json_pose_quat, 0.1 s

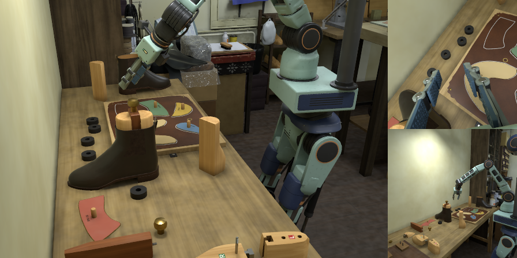R 633 91 257, 51 -39 -77, -60 -80 0, 48. Base. Camera 607 1340 658, -13 -90 -42, -99 14 0
{"arm": {"position": [0.633, 0.091, 0.257], "rotation": [0.109, 0.892, -0.296, 0.325], "gripper": 0.048}, "base": [0.000, 0.000, 0.000]}

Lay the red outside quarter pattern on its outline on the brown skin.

{"arm": {"position": [0.656, 0.140, 0.264], "rotation": [0.088, 0.907, -0.241, 0.335]}}
